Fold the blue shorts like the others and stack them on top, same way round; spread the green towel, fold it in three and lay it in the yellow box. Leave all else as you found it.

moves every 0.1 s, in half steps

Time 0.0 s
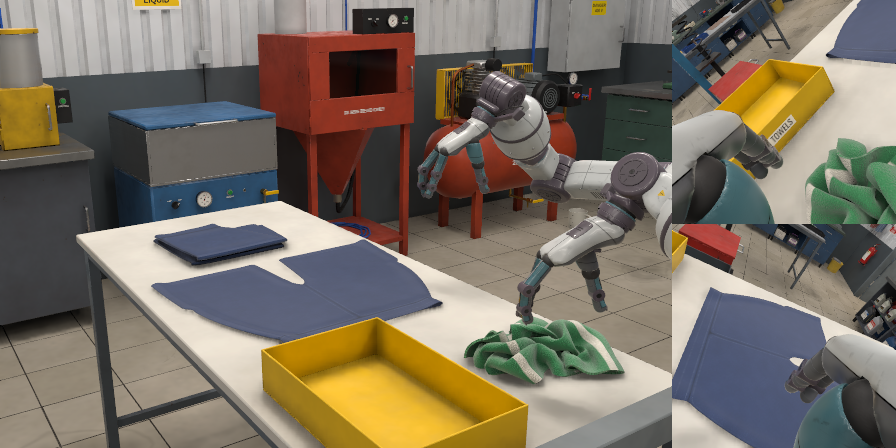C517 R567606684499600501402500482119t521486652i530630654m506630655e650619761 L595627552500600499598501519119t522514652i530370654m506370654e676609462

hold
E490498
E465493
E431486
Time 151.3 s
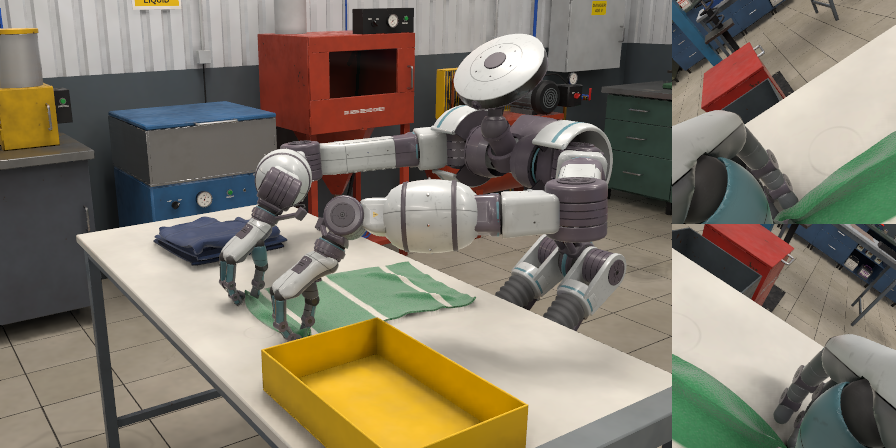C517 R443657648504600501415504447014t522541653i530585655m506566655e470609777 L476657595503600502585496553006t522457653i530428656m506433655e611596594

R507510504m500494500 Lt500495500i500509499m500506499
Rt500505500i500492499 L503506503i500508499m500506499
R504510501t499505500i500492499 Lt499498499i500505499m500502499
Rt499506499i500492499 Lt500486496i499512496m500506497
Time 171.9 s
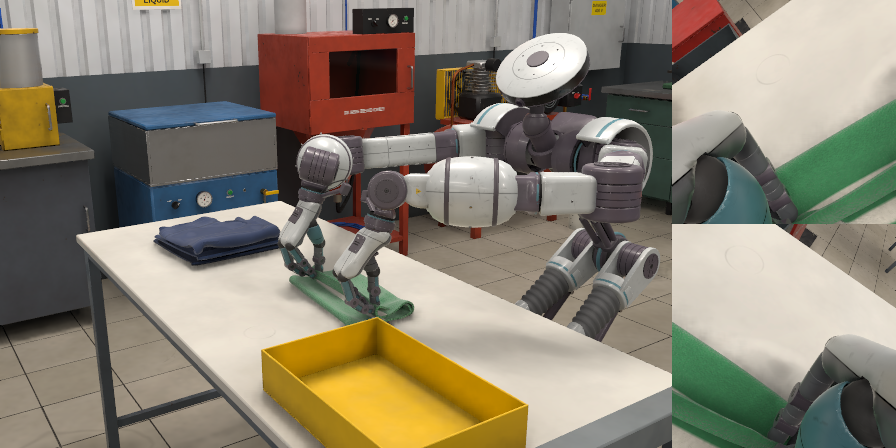C517 R479653671526595516418531451001t522540654i529561654m506562654e502607789 L512652620526595516581469550001t519459654i526438654m506437655e634592611

R496500499496500504500t501513495i501501499m500508500 L497500497496500504500t504486495i503501499m500494499
R494498497497500506500t500492499i500521501m500518501 L496500496497500506500t502508498i500481501m500477501
R494498495497500506500t499482500i499526500m500524501 L494498497497500506500t500518499i497472501m500475500
R493498493497500506500t500478501i499524499 L494500497497500506500t501523500i498477499m500479499
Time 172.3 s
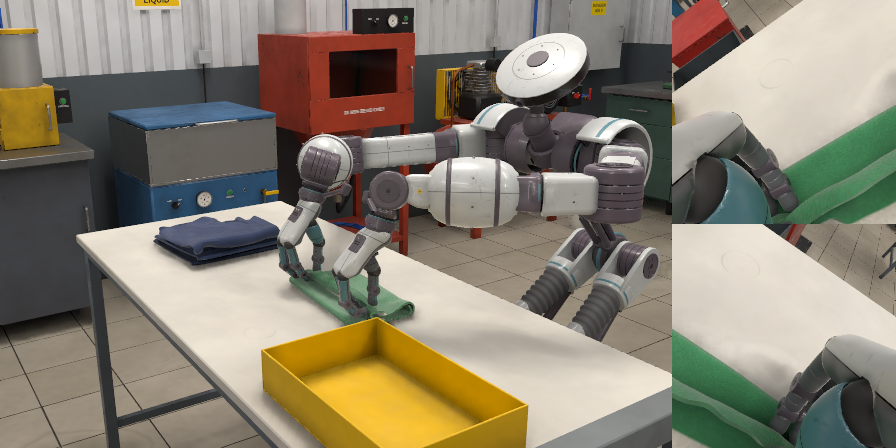C517 R478652671523596514417527451022t522535653i530579655m506578654e501607790 L511652619523596514582473551024t522464653i530422655m506417655e635592610

R494500495496500507500t500488501i500514499m500514500 L493500496496500507500t500513500i499485499m500490499
R493500496496500507500m500507500e499494507 L493500493495500506500t500504500i500494499m500497500
R493500496495498506500i500501500 L491498495495500506500i500498500
R491498495496500504500t500501500 L491498495496500507500t500499500
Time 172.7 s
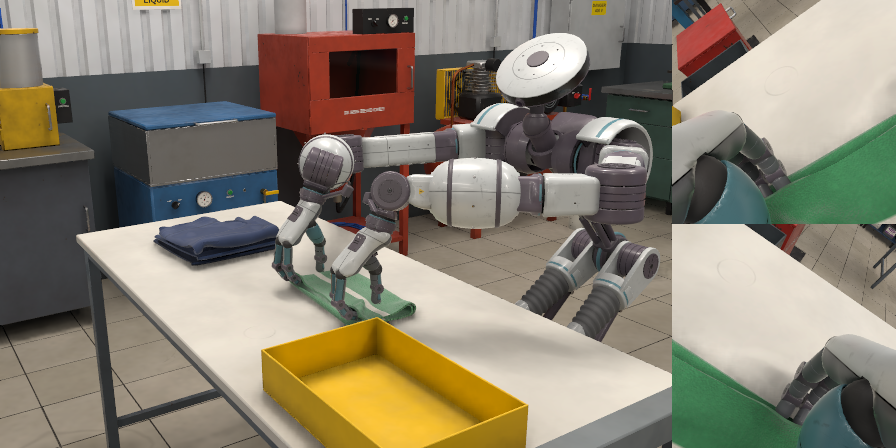C517 R476652670518598511416521449048t522523653i530592654m506591654e501606791 L509652618519598511583478552048t522477653i530408654m506408654e635592610

R490498493497500506500 L490498493497500506500
R488498492496500507500 L490498493497500506500
R488498492495500506500 L487498493496500507500e496494502
R486498492495500506500 L485498489496500507500
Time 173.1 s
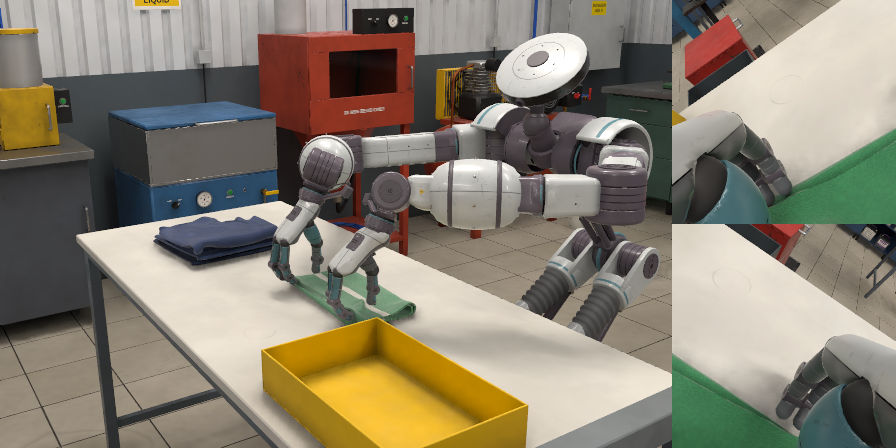C517 R474652668514599509416517449047t522524653i530592654m506592654e501606791 L507652617514599509584483552048t522476653i530408654m506408654e635592610

R483496489496498507500 L483496489496500507500
R483498489497498506500 L481498488496500504500
R482496487497498506500 L481496488496500504500
R484494491496500507500 L483494489496500507500
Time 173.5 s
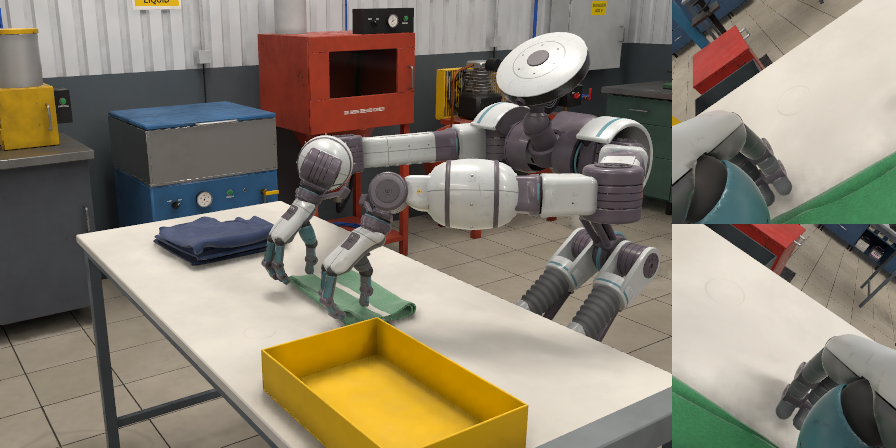C517 R470651666510599507416512448047t522524653i530592654m506592654e501606790 L503651614510599506584488552048t522476653i530408654m506408654e634592611

R488492492495500506500 L486494492496500507500
R494490495495500506500 L491490495496500507500
R496488496497498506500 L496488499497500506500
R499484499497498506500 L499484499496498504500
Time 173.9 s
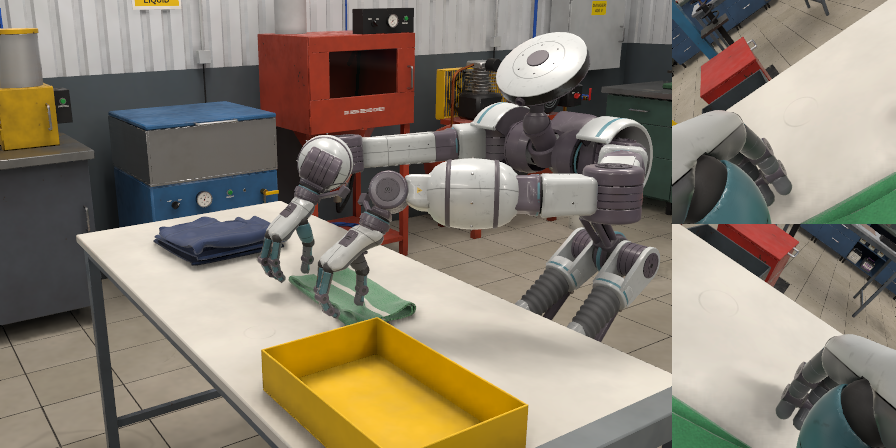C517 R468649664506600504415507447047t522524653i530592654m506592654e501606790 L500649613506600504585493553048t522476653i530408654m506408654e634592611

R501478501496500504500 L501478499496500504500
R500472503496500504500 L501472501497500506500
R500466503497500506500 L501466501497500506500e507482498
R500464500497500506500e499478504 L500464500496500504500e507478498
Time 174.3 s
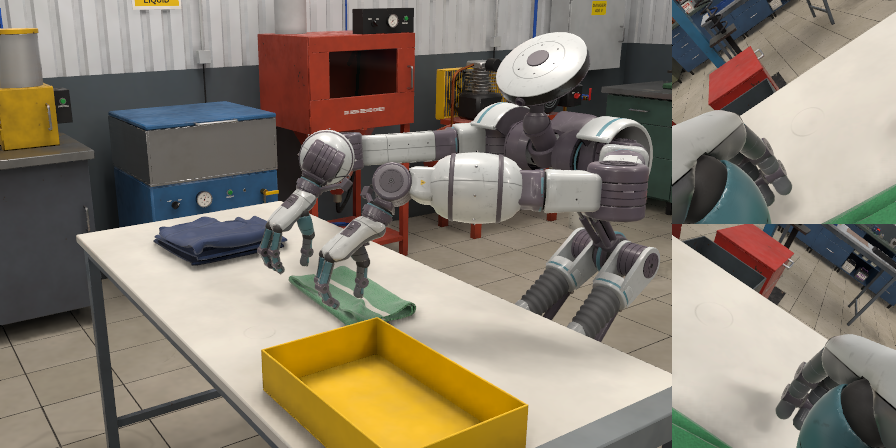C517 R468643664502600501415502447047t522524653i530592654m506592654e501604792 L500644613502600501585498553048t522476653i530408654m506408654e636590610

R501466501 L500464500496500504500
R500478500499500501500 L501478501
hold
hold
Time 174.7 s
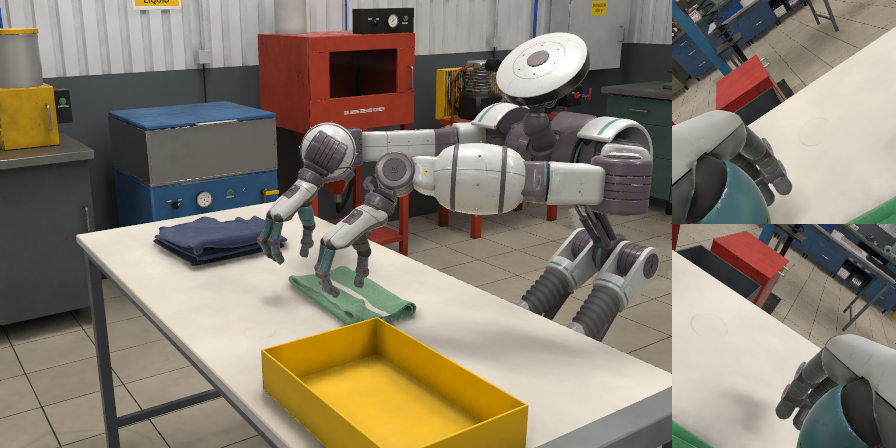C517 R468639664500600500415500447047t522524653i530592654m506592654e501601792 L500638613500600499585500553048t522476653i530408654m506408654e637588610

L499502499
hold
hold
R504500504499492501500t500498500i500502500m500502500 L504500501501510501500t500502500i500498500m500498500
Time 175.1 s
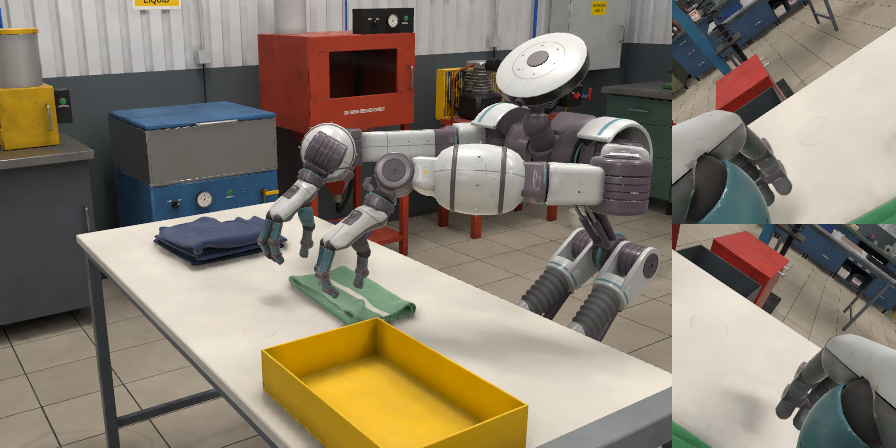C517 R468639664500600500415500447047t522524653i530592654m506592654e501602792 L500639613500600500585500553048t522476653i530408654m506408654e637588610

R509502508497482500500 L509502502501518501500
R510504509497478500500m500502500 L511504502500524503500
R512504508497476500500 L513504504500526503500
R512506511497474500500 L514506502502528504500
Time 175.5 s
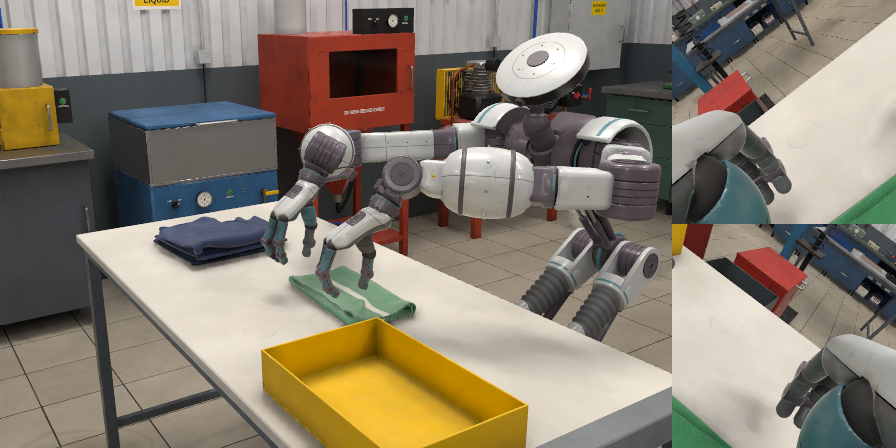C517 R470639666499600498424498435051t522523653i530593654m506594654e500604798 L502639613499600500592501539051t522478653i530406654m506406655e641590608

R512506511497472500500e497508533 L513506504503530503500e527510492
R512506511496470499500e497508533 L513504504503530503500
R512504511496470499500e498510531 L514502505502532504500
R513504512496468499500 L516506504502534504500
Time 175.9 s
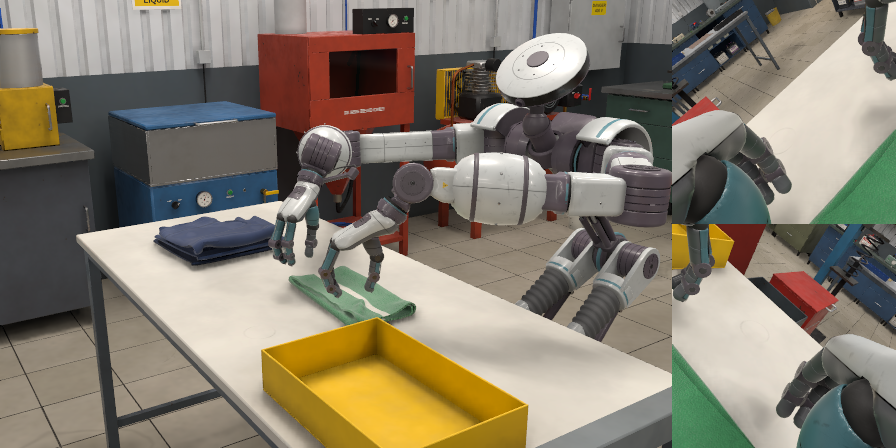C517 R472641668499600496440497420051t522522653i530594654m506594654e500606804 L505640615496600501598503517051t522478653i530406654m506406655e646593606

R513504512497468500500 L516506504502534504500
R515508514497466500500 L516508504503534503500
R515506514496466499500 L516506504503536503500
R513504512496466499500 L516506504503536503500
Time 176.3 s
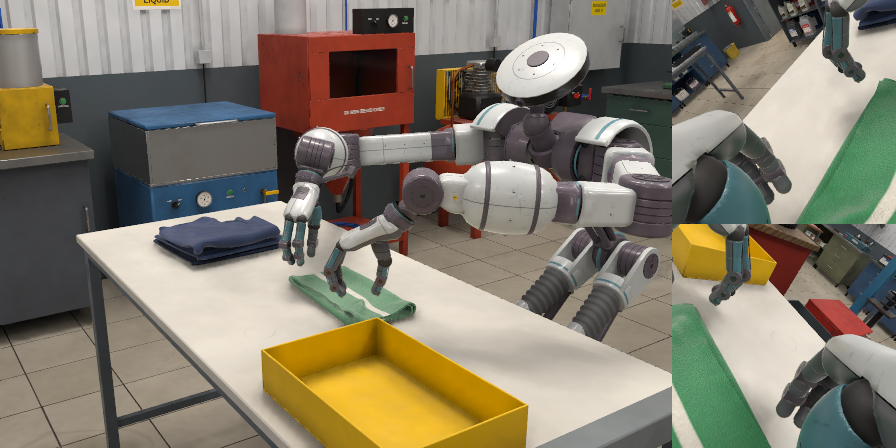C517 R475641671499600494461494408051t522522653i530594654m506594654e500609810 L508642615495600503599506492051t522478653i530406654m506406655e650598605

R513506512496466499500e501512520 L516504504502536504500e507518498
R515506514496466499500 L516506504502536504500e503518500
R515506514496466499500 L516506504503536503500e497520500
R515506514496466499500 L516508506503536503500e493524502
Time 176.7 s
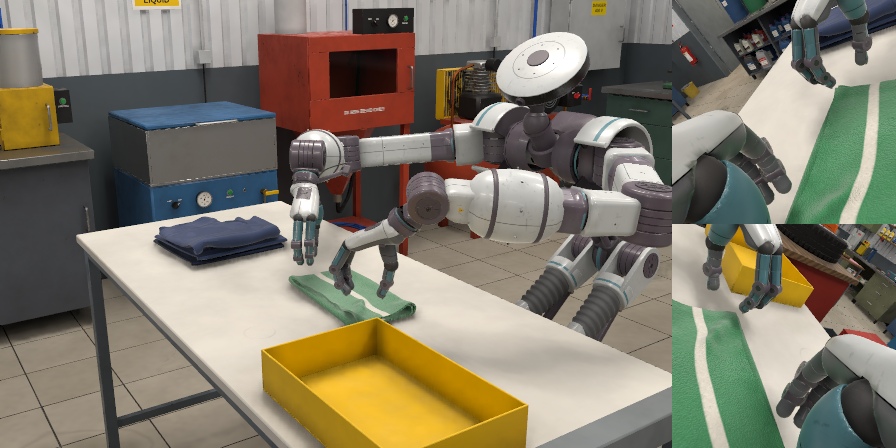C517 R479642673501600491485491402051t522522653i530594654m506594654e500611813 L512643617493600505594509466051t522478653i530406654m506406655e650602605

R513510512497466500500 L514508505503536503500e490520502
R512502511497466500500 L513504504503536503500e487518505
R515506514497466500500 L516506504501536501500
R513504512496468499500 L514506502500534503500
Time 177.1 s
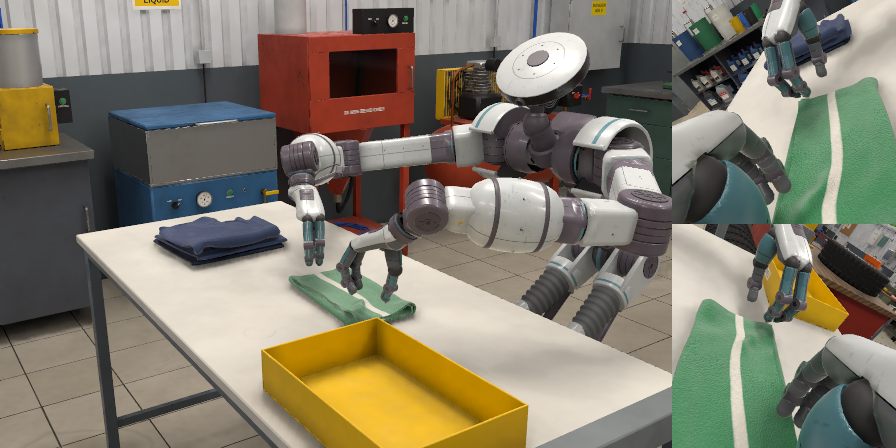C517 R482644676502599489510489401051t522522653i530594654m506594654e501615814 L515644618492599508581511443051t522478653i530406654m506406655e648606606

R513506512499470499500 L514508505500532503500
R512506511499470499500 L513506504501530501500
R512504508497470500500 L513506504501530501500
R510506509497472500500 L511504502501528501500e479502505
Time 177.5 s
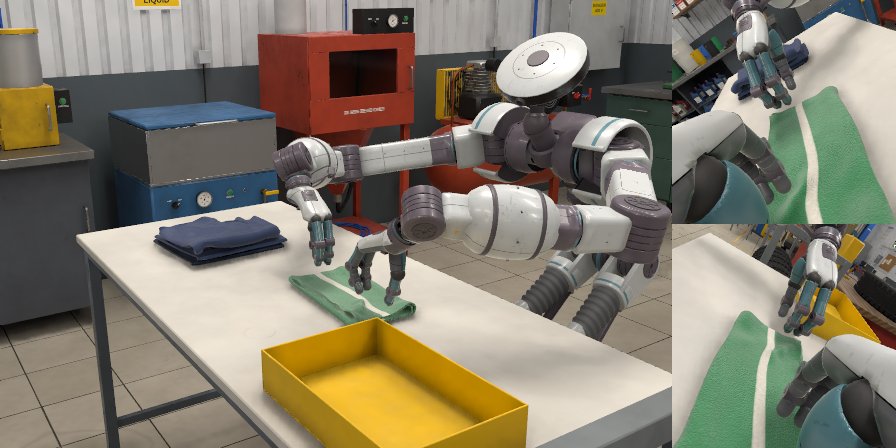C517 R484645678505599488532487406051t522522653i530594654m506594654e501619813 L518645619491599511565514426051t522478653i530406654m506406655e645610607

R510504509499476499500 L510504504500528500500
R510506509499478499500e500502489 L510504504500526500500
R507502507499480501500 L507502504501522501500
R504500504500488500500 L506502500500512500500
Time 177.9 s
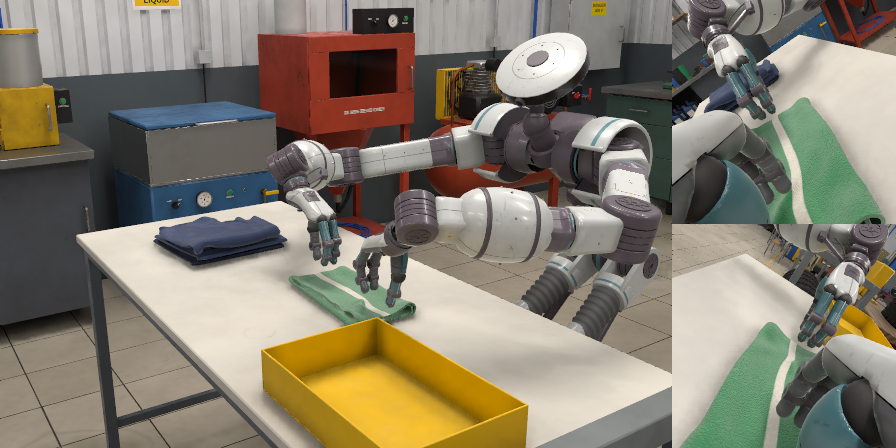C517 R486646680506599487547485413051t522522653i530594654m506594654e501620811 L520646619492599512550515415051t522478653i530406654m506406655e641610608

L503502500
hold
hold
hold
hold
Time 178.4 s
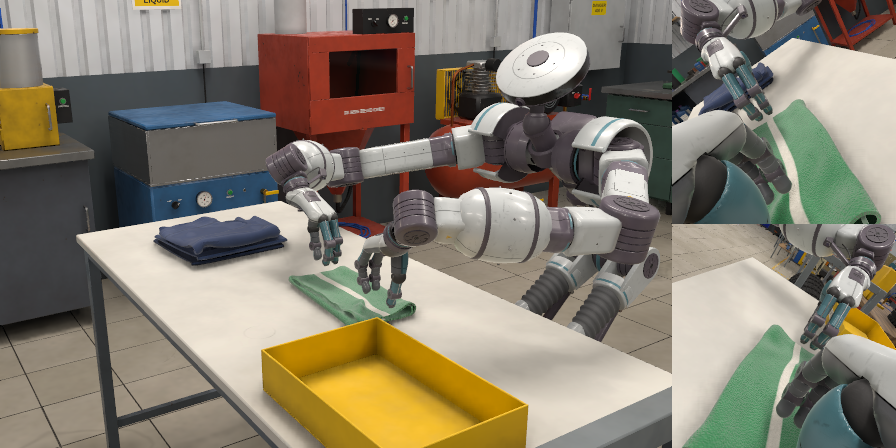C517 R487646680507599487548485414051t522522653i530594654m506594654e501620810 L520646619493599512549514414051t522478653i530406654m506406655e641610608

R500506500 L500504500
R499512501 L500510500
R497518503 L500518500
R497522503 L500524500
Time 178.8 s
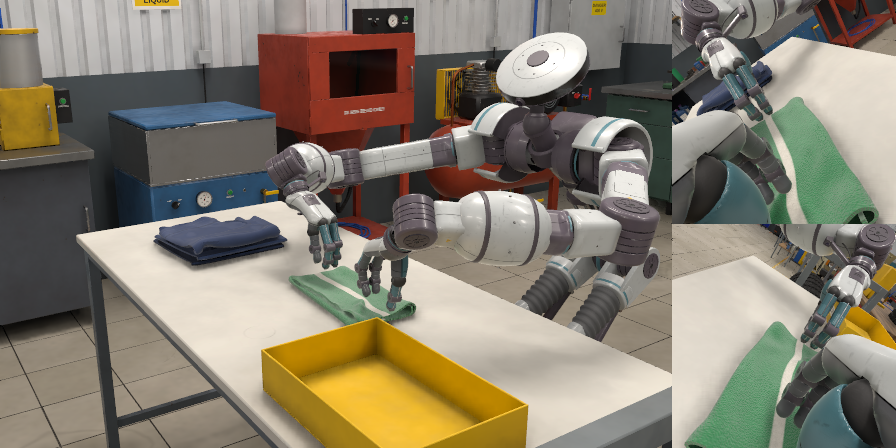C517 R487649680507599487548486414051t522522653i530594654m506594654e501622811 L520649619493599512549514414051t522478653i530406654m506406655e641611608

R499528504 L500530500
R499530504 L500532500
R497530503501498501500 L500528500
R499526501 L500526500
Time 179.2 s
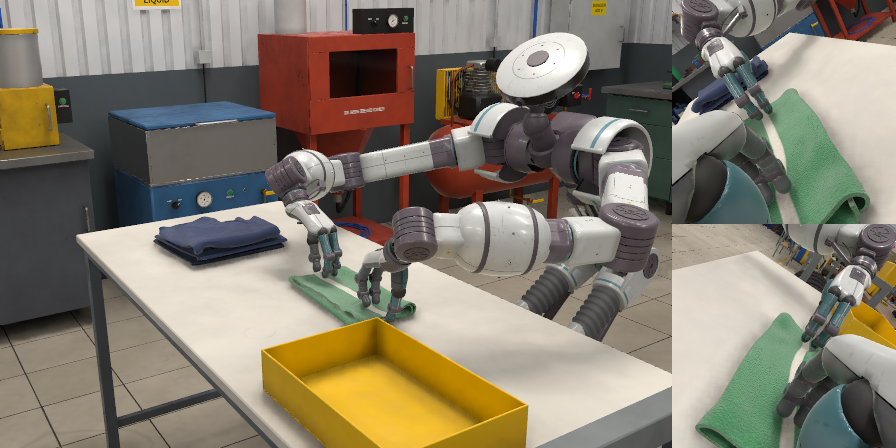C517 R486655681507599488549486414051t522522653i530594654m506594654e502625811 L520655619493599512549514414051t522478653i530406654m506406655e641614608

R499520501 L500520500
R499514501 L500514500e499496499
Le499494499
R500504500
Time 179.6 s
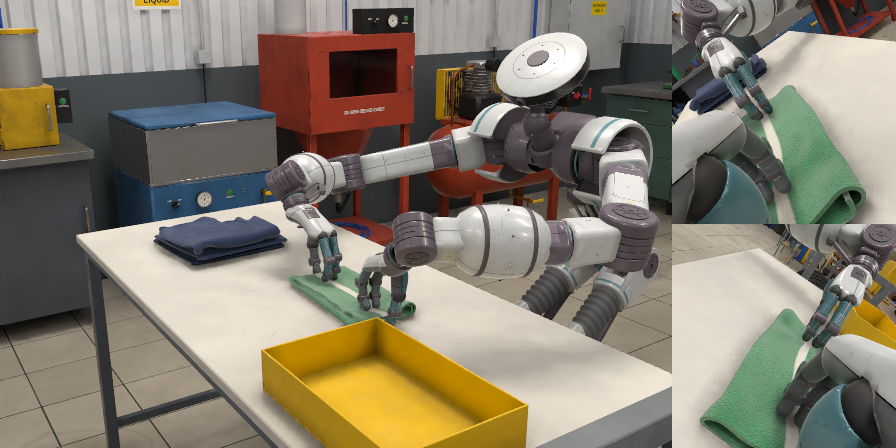C517 R486657681507599488549486414051t522522653i530594654m506595655e502626811 L520656619493599512549514414051t522478653i530406654m506406654e641614608

hold
hold
R500504497499500499500t500502500i500499500m500498500 L499506501t500499500i500501500m500502500
R501504496497500497500t500506500i500496500m500495500 L497506503t500495500i500505500m500505500
R503504494497500497500i500496500m500495500 L496506504504500501500
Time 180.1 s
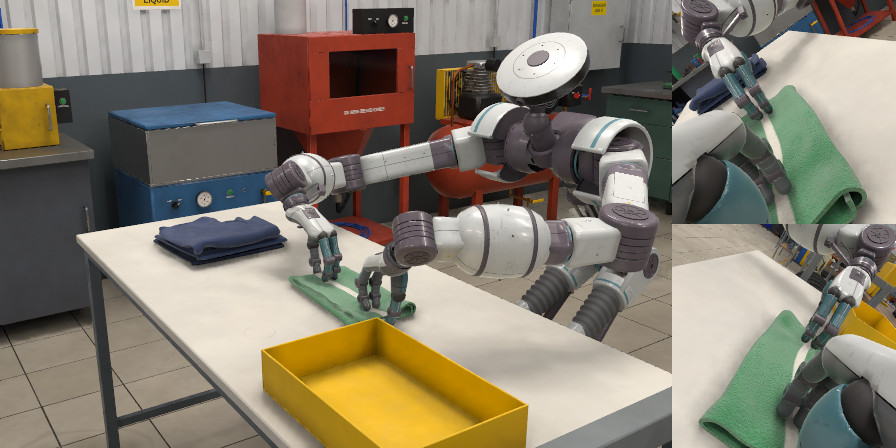C517 R486657681507599487549485414047t522524653i530592654m506592655e502626811 L520656620493599512549514414048t522477653i530409654m505409655e641615608

R503504494496500499500i500496500m500495500 L496506507i500504500m500505500
R503504494494500497500t500505500i500496500m500495500 L497506506504500501500t500496500i500504500m500505500
R503504494t500505500i500496500m500495500 L496506507506500503500i500504500m500505500
R503506494496500496500t500505500i500496501m500495500e500502503 L495506506506500503500t500496500i500504500m500505500
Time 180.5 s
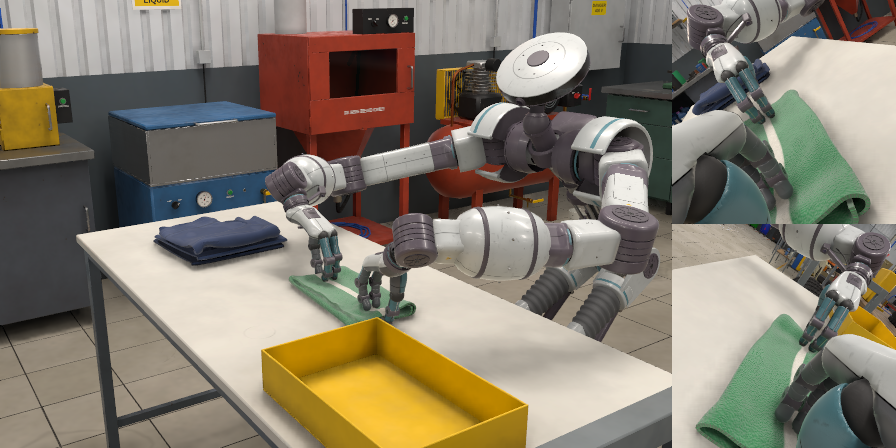C517 R487657680509598484549482415037t522529654i530587654m506586655e503628812 L519656621491598515549517414041t521475653i529414654m505415655e641616608

R504506493496500496500t500506500i500496501m500494500 L496508504506500503500t500495500i500504500m500505500
R503506494493500496500i500495500m500495500 L495508506507500504500i500504500m500505500
R501506493493500496500t500507500i500493500m500494500 L495508506507500504500t500494500i500504500m500506500
R501506493491500495500t500507500i500493500m500494500 L495510506509500505500t500494500i500505500m500506500
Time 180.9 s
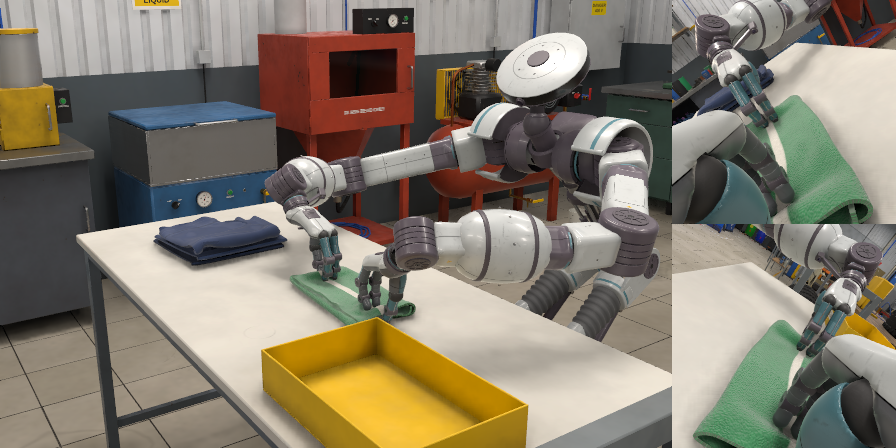C517 R488656678511597480548477416026t522533654i530580655m506580655e503628812 L519656622489598518548521415033t521473654i529419654m505421655e641617609

R501508493491500495500t500507499i500493499m500494499 L495510506509500505500t500493500i500505500m500506500
R501506496490500493500t500507499i500493499m500494499 L497512506512500505500t500493500i500505500m500506500
R501508496490500493500i500493500m500494500 L496512507513500507500t500491499i500505500m500506499
R500506494491500495500t500505500i500495500 L495512506512500505500t500491499i500505500m500506499
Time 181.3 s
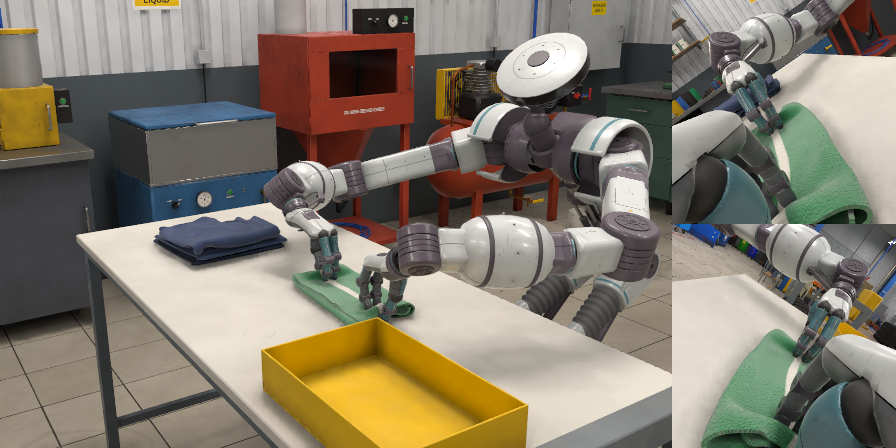C517 R488656677515595473547470417015t522538654i530573655m506573655e504632813 L518655623486596525548528417024t521470654i529424655m505428655e642620609

R501506493t500505500i500494500m500495500 L495514509509500505500t500491499i500505500m500506500
R501506493497500497500t500507499i500492499m500493499 L495512509507502504500t500492500i500506500m500505500
R501506493t500503499i500492499m500493499 L495510506t500498500i500507500m500506500
Ri500491499m500493499 L495512506i500508499m500507499
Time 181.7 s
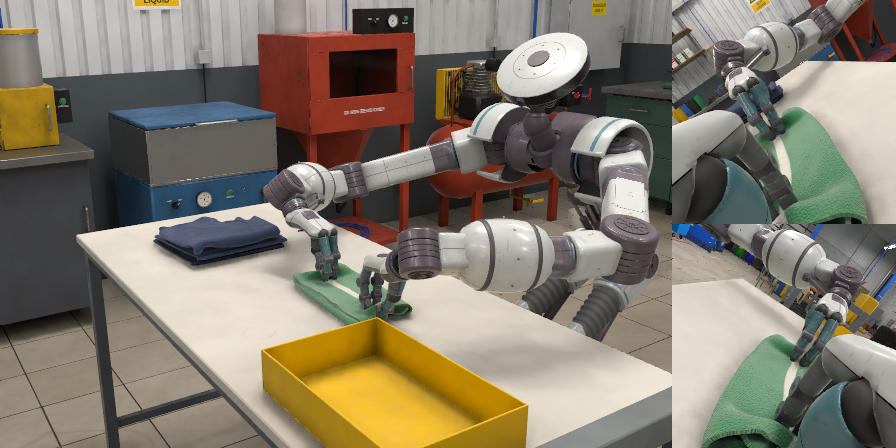C517 R489656677516595472547468418011t522537654i530568656m506569656e504633813 L518655624484595527546532417016t521468654i529430656m505433655e642621609

Ri500497499m500493499 Li500508499m500507499
Ri500499499m500496499 Li500507499
Rt501516496i499489496m501494497 Li500507499
R499508499t502527492i499484493m501491495 Lt501489498i500505498m501503498
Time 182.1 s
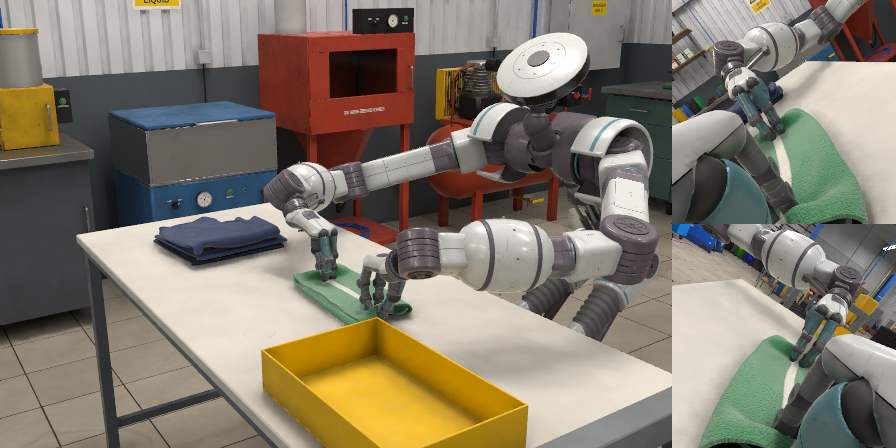C517 R489656676516595472547468418008t522536654i530563655m506566655e504633813 L518655624484595527546532417011t521468654i529436655m505437655e642621609

Rt503536488i499480491m501489494 Lt502478495i500511495m501507497
Lt503467490i499517492m501510495
Rm501490495 Lt503468490i499519492m501511495
Ri500481492m501489495
